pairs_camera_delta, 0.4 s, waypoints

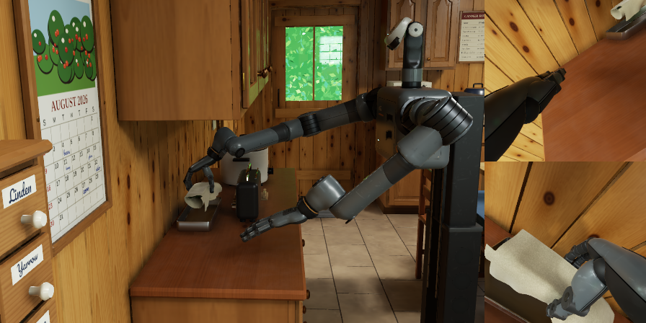R -164 107 1955, 2 98 19, -100 0 7, 63, tips 17 1 124, 27 80 125, 6 79 125, -15 77 121. L 106 237 1453, -10 93 35, 98 15 -10, 28, tips 58 -103 74, 33 -143 96, 6 -153 101, -22 -144 97. Base. Camera 1519, -2 -98 -20

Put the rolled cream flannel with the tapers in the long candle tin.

R: position x=+0 y=-2 z=+10 rotation rx=+0.1 ry=+0.1 rz=-0.1 grip=-14 thumb thumb_x=+0 thumb_y=+16 thumb_z=+1 index index_x=+0 index_y=-5 index_z=-1 middle middle_x=+0 middle_y=-7 middle_z=-2 ring ring_x=+0 ring_y=-2 ring_z=+0 | L: position x=+0 y=+0 z=+0 grip=-1 thumb thumb_x=+1 thumb_y=+0 thumb_z=+0 index index_x=+0 index_y=-1 index_z=+0 middle middle_x=+0 middle_y=+0 middle_z=+0 ring ring_x=+0 ring_y=+0 ring_z=-1 | base forward=+0 left=+0 turn_left=+0.0
